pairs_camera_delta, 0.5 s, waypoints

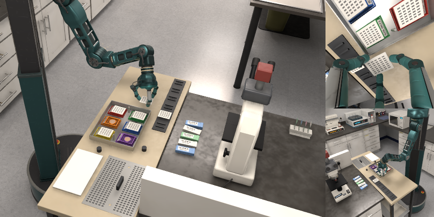R -81 -45 1804, -8 74 66, -24 -66 71, 56, tips 0 -37 152, 30 17 152, -32 19 152. Base. Camera 2136, 8 -74 -66

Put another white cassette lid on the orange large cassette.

position x=-132 y=+57 z=-77 rotation rx=-0.1 ry=-0.2 rz=+0.2 grip=-15 thumb thumb_x=+0 thumb_y=+2 thumb_z=-1 index index_x=-2 index_y=-2 index_z=-1 middle middle_x=+4 middle_y=-2 middle_z=-1 | base forward=+0 left=+0 turn_left=+0.0
